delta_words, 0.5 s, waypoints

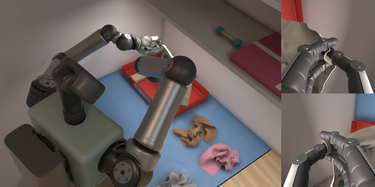R 235 1013 1080, 73 47 49, -40 88 -26, 0, tips 0 -3 144, 23 -6 144, 0 11 150, -23 -6 143. L 100 1011 1286, 73 47 49, 39 -88 27, 0, tips 0 5 144, 23 8 143, 0 -9 149, -23 7 143. Base. Camera 1349, 0 73 69, 100 -1 0

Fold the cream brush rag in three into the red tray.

R right 13 down 7 away 54 tipaway 0 open 1t500512494i500499499m500482493r500500500 L right 13 down 7 away 55 tipaway 1 tipright 1t500488494i500500500m500516493r500500500 B500500500
